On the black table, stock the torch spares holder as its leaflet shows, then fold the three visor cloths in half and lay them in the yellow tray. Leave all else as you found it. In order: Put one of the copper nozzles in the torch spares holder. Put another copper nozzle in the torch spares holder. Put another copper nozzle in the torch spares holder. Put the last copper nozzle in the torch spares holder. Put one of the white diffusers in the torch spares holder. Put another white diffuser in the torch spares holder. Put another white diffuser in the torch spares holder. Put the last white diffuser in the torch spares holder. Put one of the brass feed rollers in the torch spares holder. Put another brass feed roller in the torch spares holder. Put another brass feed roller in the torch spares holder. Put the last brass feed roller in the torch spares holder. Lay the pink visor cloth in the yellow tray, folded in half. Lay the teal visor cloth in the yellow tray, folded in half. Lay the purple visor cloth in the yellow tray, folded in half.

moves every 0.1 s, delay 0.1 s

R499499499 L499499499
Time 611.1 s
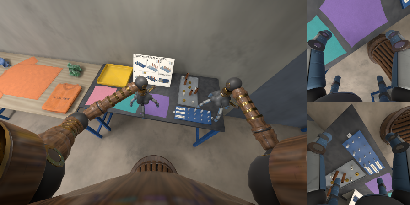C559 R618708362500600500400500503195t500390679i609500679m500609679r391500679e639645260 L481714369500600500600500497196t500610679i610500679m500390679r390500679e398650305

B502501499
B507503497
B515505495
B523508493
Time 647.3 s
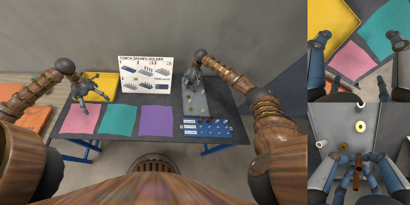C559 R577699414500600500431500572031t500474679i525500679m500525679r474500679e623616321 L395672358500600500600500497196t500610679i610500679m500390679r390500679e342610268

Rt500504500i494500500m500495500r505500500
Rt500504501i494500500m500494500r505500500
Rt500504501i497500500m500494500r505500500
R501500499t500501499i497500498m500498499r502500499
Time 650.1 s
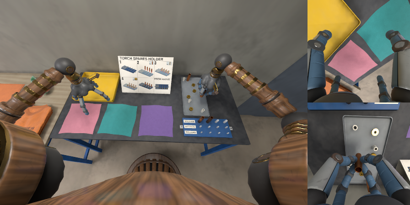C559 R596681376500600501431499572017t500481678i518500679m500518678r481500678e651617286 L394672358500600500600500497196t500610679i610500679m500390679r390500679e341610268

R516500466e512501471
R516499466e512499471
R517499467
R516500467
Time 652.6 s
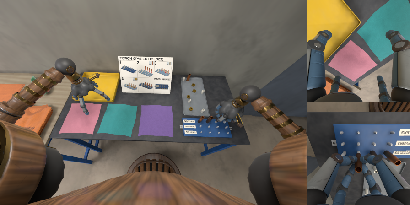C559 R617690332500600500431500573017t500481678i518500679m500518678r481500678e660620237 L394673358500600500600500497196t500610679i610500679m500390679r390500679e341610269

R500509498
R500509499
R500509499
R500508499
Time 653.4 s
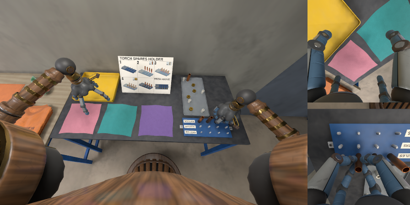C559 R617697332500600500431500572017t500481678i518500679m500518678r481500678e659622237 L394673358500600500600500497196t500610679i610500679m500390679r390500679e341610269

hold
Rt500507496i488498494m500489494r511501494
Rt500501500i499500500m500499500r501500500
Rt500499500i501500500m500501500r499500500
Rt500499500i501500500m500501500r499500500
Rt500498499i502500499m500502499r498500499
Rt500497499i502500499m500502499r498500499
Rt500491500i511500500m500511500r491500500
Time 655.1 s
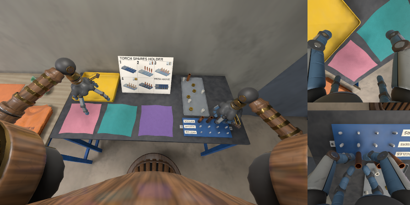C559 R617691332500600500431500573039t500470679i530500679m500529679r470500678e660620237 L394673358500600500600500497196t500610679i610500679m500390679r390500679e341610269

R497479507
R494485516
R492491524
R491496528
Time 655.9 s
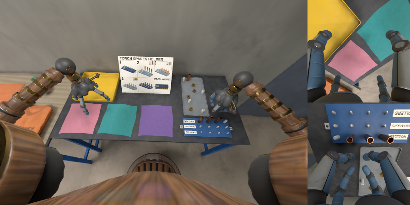C559 R610684352500600499431501572039t500470679i530500679m500529679r470500678e659619261 L394672358500600500600500497196t500610679i610500679m500390679r390500679e341610269

R489499533
R488500533
R487500534
R487499534
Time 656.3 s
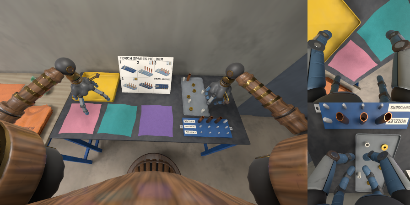C559 R605684365500600499431501573039t500470679i530500679m500529679r470500678e656618273 L394672358500600500600500497196t500610679i610500679m500390679r390500679e341610269

R488499535
R488499535e487494535
R487499535e486492535
R488499535
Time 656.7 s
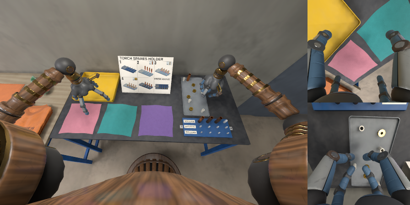C559 R599684381500600499431501573039t500470679i530500679m500529679r470500678e650616288 L394672358500600500600500497196t500610679i610500679m500390679r390500679e341610269

R488499535
R488499535
R488499535
R488499535e479491532
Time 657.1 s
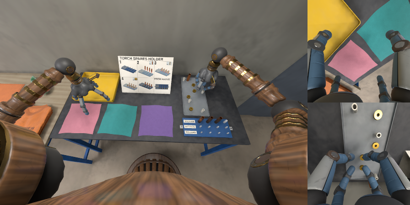C559 R594684397500600499431501573039t500470679i530500679m500529679r470500678e643614303 L395672358500600500600500497196t500610679i610500679m500390679r390500679e341610268

R488499534e478489531
R489498533e477490530
R489498533e475491529
R489499532e473492528
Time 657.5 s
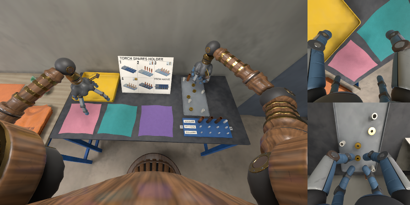C559 R588683412500600499431501573039t500470679i530500679m500529679r470500678e633609316 L395672358500600500600500497196t500610679i610500679m500390679r390500679e341610268

R489499531e472491527
R490499530e471491526
R491501529e470491524
R492504527
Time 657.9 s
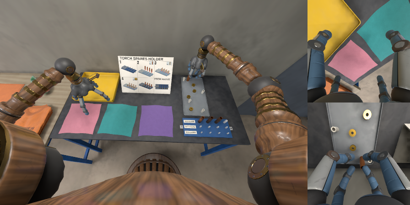C559 R583684426500600499431501573039t500470679i530500679m500529679r470500678e621605328 L395672358500600500600500497196t500610679i610500679m500390679r390500679e342610268

R494510523
R495516517
R498520508
R501523501
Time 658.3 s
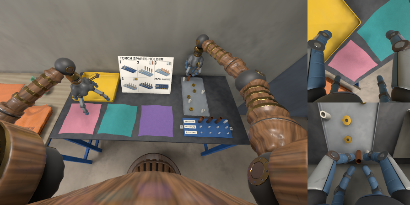C559 R580689436500600499431501572039t500470679i530500679m500529679r470500678e609604336 L395672358500600500600500497196t500610679i610500679m500390679r390500679e342610268

R502523498
R502520498
R502511499
hold
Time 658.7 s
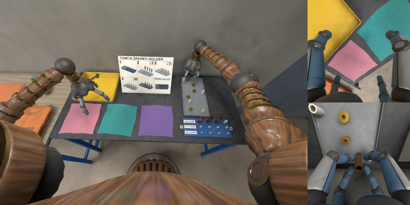C559 R580699436500600499431500573039t500470679i530500679m500529679r470500678e604608336 L395672358500600500600500497196t500610679i610500679m500390679r390500679e341610268

hold
hold
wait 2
Rt500505500i495500500m500495500r504500500
hold
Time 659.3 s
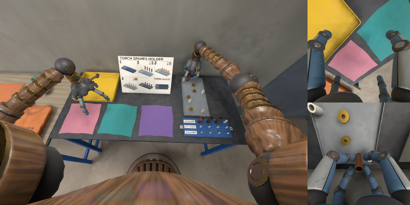C559 R580699436500600500431500573039t500470679i530500679m500529679r470500678e604608336 L395672358500600500600500497196t500610679i610500679m500390679r390500679e342610268

Rt500505500m500495500r504500500
Rt500505500i495500500m500494500r504500500
Rt500505500i495500500m500495500r504500500
Rt500505500i495500500m500494500r504500500
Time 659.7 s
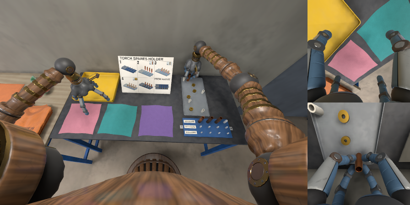C559 R580699436500600500431500573026t500477679i524500679m500523679r475500679e604608336 L395672358500600500600500497196t500610679i610500679m500390679r390500679e342610268

Rt500505500i495500500m500494500r505500500
Rt500501500i497500500m500494499r505500500
Rt500500499i500500499m500499499r505500500
Rr505500500
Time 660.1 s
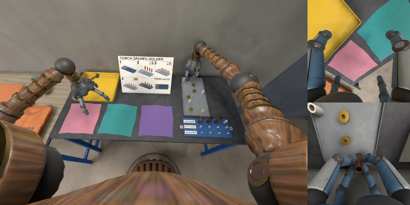C559 R580699436500600500431500573021t500479679i521500679m500519680r480500679e604608336 L395672358500600500600500497196t500610679i610500679m500390679r390500679e342610268

Rt500508496i490500495m500490495r507500496
Rt500513494i482500491m500481491r514500491
Rt500513494i481500491m500481491r514500491
Ri483500492
hold
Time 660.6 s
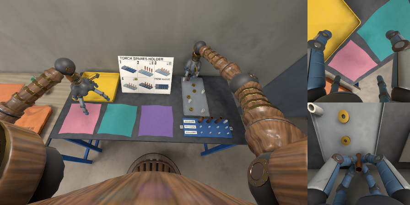C559 R580699436500600500431500572017t500481679i519500679m500518680r481500678e604608336 L395672358500600500600500497196t500610679i610500679m500390679r390500679e342610268

hold
hold
R501490499
R501481499
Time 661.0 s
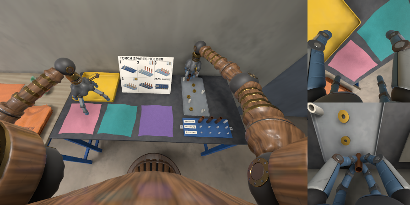C559 R580699436500600500431500573017t500481679i519500679m499518680r481500678e604608336 L395672358500600500600500497196t500610679i610500679m500390679r390500679e342610268

R501475498t500513493i483500490m502481489r515500491e505487503
R501474497t500512494i484500491m502482490r514500492
R503473495t500513493i481500489m502480488r516499490
R505475490t500515492i479500488m502478487r519499489
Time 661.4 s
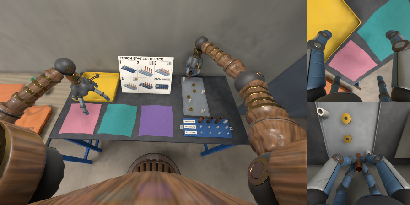C559 R580690436500600500431500572017t500481679i519500679m500518680r481500678e609604336 L395672358500600500600500497196t500610679i610500679m500390679r390500679e342610268

R509480483t500516491i477500487m502476485r521499487
R513487475
R515494470
R516498469m502477486e525506480
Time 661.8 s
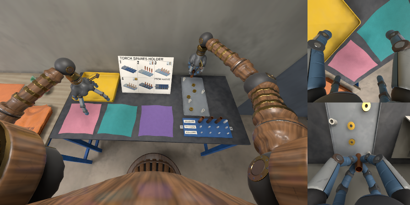C559 R583681429501600501431500573017t500481679i519500679m499517679r482500678e619604330 L395673358500600500600500497196t500610679i610500679m500390679r390500679e342610268

R516500468e524505479
R516500467e523507477
R516500466e522508476
R517500466e521508475
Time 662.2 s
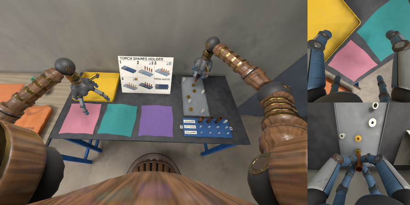C559 R590681416500600501431500573017t500481679i519500679m499517679r482500678e631607319 L394673358500600500600500497196t500610679i610500679m500390679r390500679e341610268

R517499466e520508474
R517500465e519507473
R517500464e519507471
R518499464e518506471
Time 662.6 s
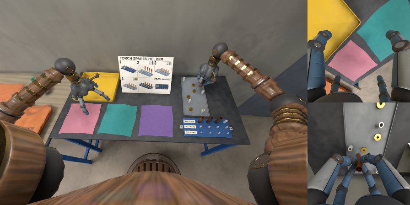C559 R597681401500600501431500573017t500481679i519500679m499517679r482500678e642611306 L394672358500600500600500497196t500610679i610500679m500390679r390500679e341610268

R518500464e517505471
R517500464m503477486r520499488
R517500464
R517500465
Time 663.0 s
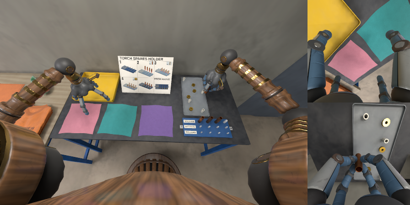C559 R605681386500600501431500573017t500481679i519500679m500517679r482500678e650614291 L394672358500600500600500497196t500610679i610500679m500390679r390500679e341610268

R518499465
R517499465e512501469
R517499465e511499469
R517499466e510500469
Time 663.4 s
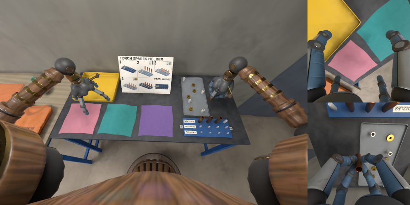C559 R612681371500600501431500572017t500481679i519500679m500517679r482500678e656616276 L394672358500600500600500497196t500610679i610500679m500390679r390500679e341610268

R516499467e508501469
R515499468e507501469
R515499468e506499470
R515500469
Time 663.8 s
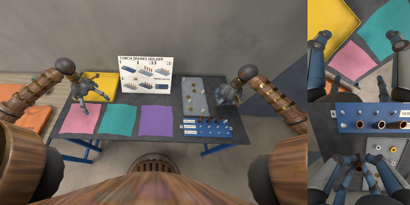C559 R619681357500600501431500572017t500481679i519500679m500517679r482500678e660616261 L394672358500600500600500497196t500610679i610500679m500390679r390500679e341610269

R514499470
R514499471m504477486r520498488
R513500473
R512501474
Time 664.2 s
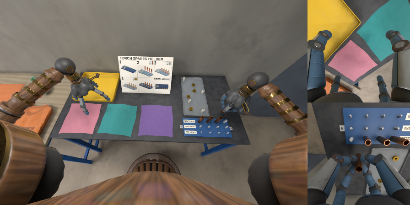C559 R626681344500600501431500572017t500481679i519500679m500517679r482500678e662616246 L394672358500600500600500497196t500610679i610500679m500390679r390500679e341610269

R511502476
R511505478
R507511484
R504514490
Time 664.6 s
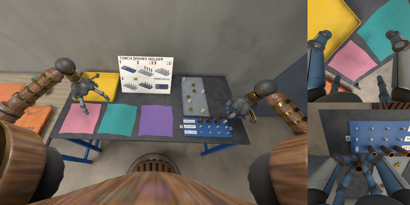C559 R631683334500600500431500572017t500481679i519500679m500517679r482499678e662616234 L394672358500600500600500497196t500610679i610500679m500390679r390500679e341610269

R502510496
hold
R499499499
hold
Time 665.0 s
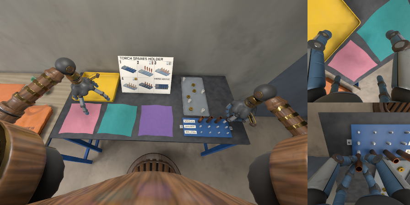C559 R632687332500600500431500572017t500481679i519500679m500517679r482499678e661617232 L394672359500600500600500497196t500610679i610500679m500390679r390500679e341610269

hold
hold
R500500498
R499502498
R499504498
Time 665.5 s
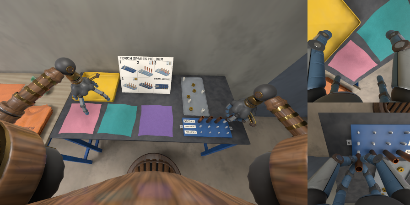C559 R632687332500600500431500573017t500481679i519500679m500517679r482499678e661617231 L394672358500600500600500497196t500610679i610500679m500390679r390500679e341610269

R500506498
R500507499i477501486m504477486
R500508499
R500509499
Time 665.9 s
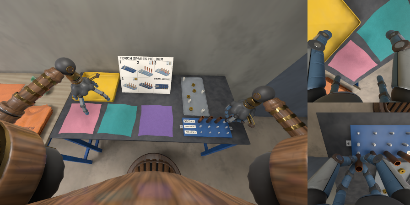C559 R632690331500600500431500573017t500481679i519500679m500517679r482499678e660619231 L394672358500600500600500497196t500610679i610500679m500390679r390500679e341610269

R500509499
R499509499
R499509499e500501502
R500508498
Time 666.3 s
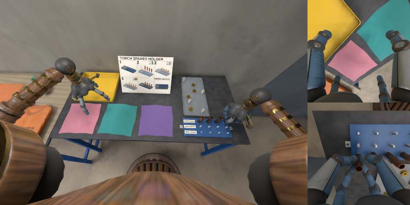C559 R632694332500600500431500573017t500481679i519500679m500517679r482499678e659621231 L394672358500600500600500497196t500610679i610500679m500390679r390500679e341610269

R500507498
R499504498
hold
hold
